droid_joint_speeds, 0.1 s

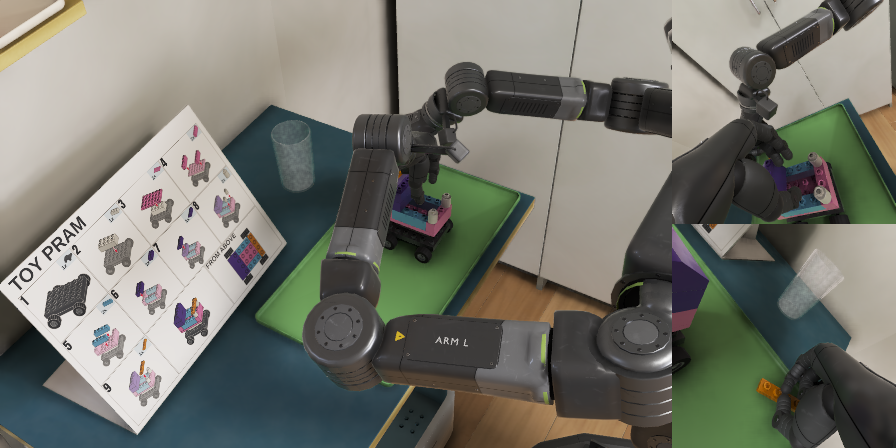R joints 53 38 -47 92 48 -65 16, 584 -188 6, 5 2 -100, 92 39 5, 0, tips 17 38 106, 19 54 107, 7 45 64, -10 42 57, -22 41 52. L joints 82 22 -72 94 87 -65 -4, 461 -61 129, -5 -6 -100, -26 96 -5, 33, tips 15 -23 124, 23 -71 125, 6 -71 125, -10 -40 66, -21 -39 60. Torso joints 264. Base. Camera -26 767 1034, 44 -54 -71, -82 -57 -8

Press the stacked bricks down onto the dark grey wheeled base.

[0.00, 0.00, 0.00, 0.00, 0.00, 0.00, 0.00, 1.00, 0.000, 0.000, 0.000, 0.000, 0.000, 0.000, 0.000, 0.000, 0.000, 0.000, 0.000, 0.000, 0.000, 0.000, 0.000, 0.00, -0.10, -0.07, -0.08, 0.01, -0.09, -0.45, 0.66, 0.000, 0.000, 0.000, 0.000, 0.000, 0.000, 0.000, 0.000, 0.000, 0.000, 0.000, 0.000, 0.000, 0.000, 0.000, 0.000, 0.000, 0.000, 0.00]
